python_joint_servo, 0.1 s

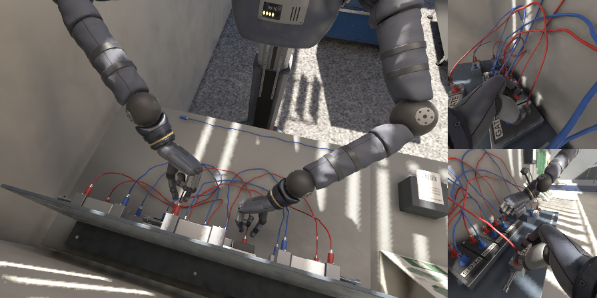R joints 99 47 -120 101 82 -14 -58, 618 -143 262, 75 1 -66, -14 98 -15, 2, tips 20 33 125, 16 56 126, 6 44 65, -10 42 58, -21 41 53. L joints 56 27 -89 77 59 -19 -64, 622 32 75, 74 -4 -67, 19 97 16, 9, tips 15 -30 124, 15 -64 125, 7 -43 72, -10 -40 65, -22 -39 56. Torso joints 864. Base. Camera 779 10 848, -46 -13 -88, -24 97 -1
right.servo_j([1.737, 0.822, -2.100, 1.770, 1.434, -0.247, -1.012])
right.gripper.move(0.002)
right.move_thumb(0.020, 0.033, 0.125)
right.move_index(0.016, 0.056, 0.126)
right.move_middle(0.006, 0.044, 0.065)
right.move_ring(-0.010, 0.042, 0.058)
right.move_little(-0.021, 0.041, 0.053)
left.servo_j([0.983, 0.480, -1.546, 1.342, 1.027, -0.333, -1.117])
left.gripper.move(0.009)
left.move_thumb(0.015, -0.030, 0.124)
left.move_index(0.015, -0.064, 0.125)
left.move_middle(0.007, -0.043, 0.072)
left.move_ring(-0.010, -0.040, 0.065)
left.move_little(-0.022, -0.039, 0.056)
torso.move(0.864)
base.move(0.000, 0.000, 0.000)

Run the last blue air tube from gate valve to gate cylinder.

right.servo_j([1.691, 0.927, -1.973, 1.927, 1.171, -0.382, -0.770])
right.gripper.move(0.012)
right.move_thumb(0.017, 0.027, 0.124)
right.move_index(0.015, 0.066, 0.125)
right.move_middle(0.006, 0.042, 0.069)
right.move_ring(-0.010, 0.041, 0.060)
right.move_little(-0.021, 0.040, 0.057)
left.servo_j([0.930, 0.565, -1.435, 1.554, 0.825, -0.473, -0.945])
left.gripper.move(0.011)
left.move_thumb(0.015, -0.028, 0.124)
left.move_index(0.015, -0.065, 0.125)
left.move_middle(0.006, -0.044, 0.074)
left.move_ring(-0.010, -0.039, 0.065)
left.move_little(-0.021, -0.039, 0.058)
torso.move(0.861)
